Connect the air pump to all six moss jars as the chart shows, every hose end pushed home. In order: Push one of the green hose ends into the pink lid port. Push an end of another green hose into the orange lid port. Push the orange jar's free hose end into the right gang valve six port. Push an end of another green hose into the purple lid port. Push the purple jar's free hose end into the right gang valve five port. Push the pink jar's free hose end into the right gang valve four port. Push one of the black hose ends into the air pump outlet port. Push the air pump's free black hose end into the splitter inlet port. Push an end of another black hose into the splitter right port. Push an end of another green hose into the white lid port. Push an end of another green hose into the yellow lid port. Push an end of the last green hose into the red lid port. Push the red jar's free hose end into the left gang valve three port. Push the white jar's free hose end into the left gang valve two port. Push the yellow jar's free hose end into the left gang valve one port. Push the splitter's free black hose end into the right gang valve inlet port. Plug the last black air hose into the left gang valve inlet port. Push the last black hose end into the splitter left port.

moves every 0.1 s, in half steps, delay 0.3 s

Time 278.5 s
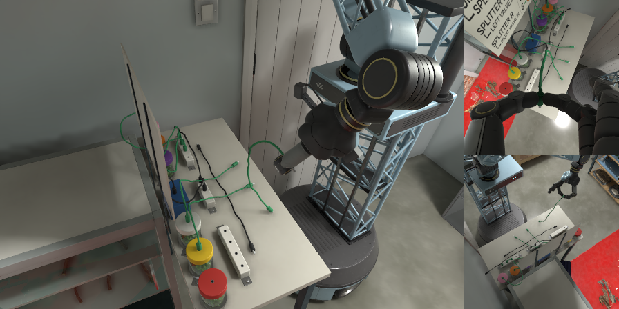C543 R531618368458585532569507572005t500483659i530595676m500511661r470595676e543509449

R443580437527480541500
R442590440528478541500
R442596447528478541500e510614394
R444602452527476539500
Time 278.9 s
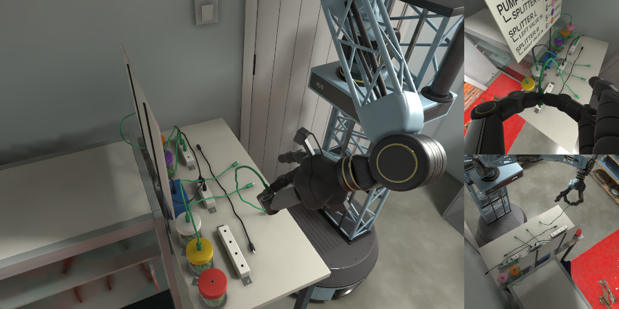C543 R520630356435565539559510580005t500483659i530595676m500511661r470595676e543524425

R442604458526476536500
R444602465523478533500e550600413
R448596472518482529500e557590424
R456582479511484523500e535582446
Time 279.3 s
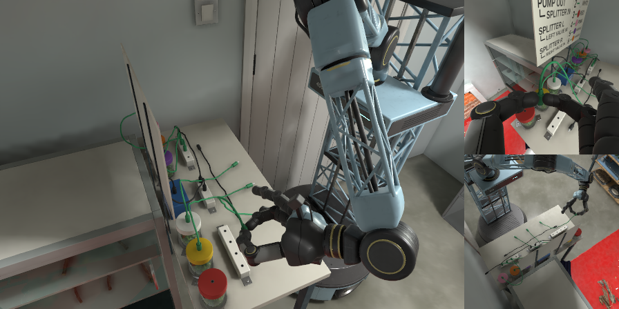C543 R508649345416537539544506589005t500483659i530595676m500511661r470595676e545547403

R460572489508488515500
R463556496505490510500
R475542498504494506500
R487524500501496503500
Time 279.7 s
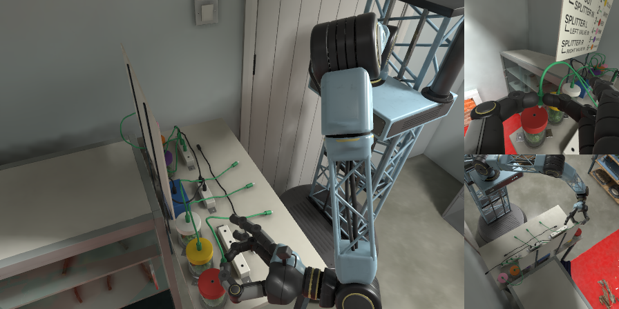C543 R497668339406514532533501594005t500483659i530595676m500511661r470595676e553567388

Rt500518488i500499500m500472480
R497500501500498500500
hold
R500500500
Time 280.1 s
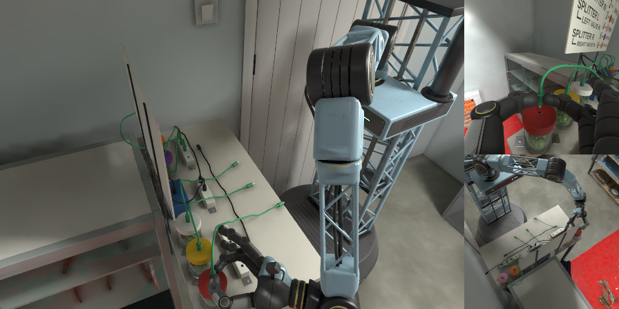C543 R492677338405509529529500596005t500483659i530595676m500511661r470595676e553576385

hold
hold
hold
hold
